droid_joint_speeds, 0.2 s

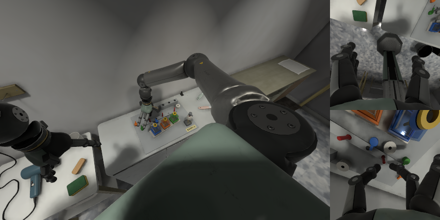R joints 78 36 -108 76 -63 1 14, 554 -253 85, -4 6 -100, -44 89 8, 19, tips 0 -19 145, 23 103 129, 0 18 147, -23 102 129. L joints 122 33 -107 131 -73 21 -83, 391 124 381, 0 0 -100, 0 -100 0, 126, tips 0 76 145, 23 -74 147, 0 -74 147, -23 -74 147. Torso joints 882. Base. Head -39 53. Camera 113 -47 800, 46 -38 -80, -63 -78 0

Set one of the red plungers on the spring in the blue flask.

[-0.12, -0.07, -0.02, -0.16, 0.11, -0.01, -0.08, 0.85, 0.000, 0.000, 0.000, 0.000, 0.000, 0.000, 0.000, 0.000, 0.000, 0.000, 0.000, 0.000, 0.00, 0.00, 0.00, 0.00, 0.00, 0.00, -0.01, 0.00, 0.000, 0.000, 0.000, 0.000, 0.000, 0.000, 0.000, 0.000, 0.000, 0.000, 0.000, 0.000, 0.000, 0.000, 0.000, 0.00, 0.00, 0.00]
